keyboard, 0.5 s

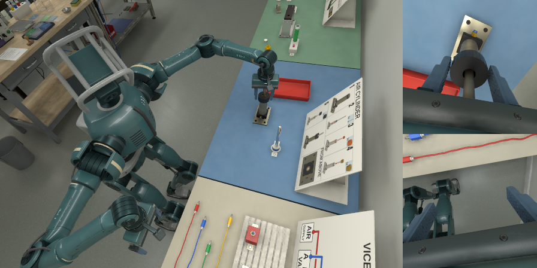R -278 798 209, 0 100 0, -29 0 -96, 110. L 174 848 809, 0 100 -1, -98 0 19, 58. Base. Camera 1844, -11 80 59, 99 14 0

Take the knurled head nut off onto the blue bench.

L> w1 e59
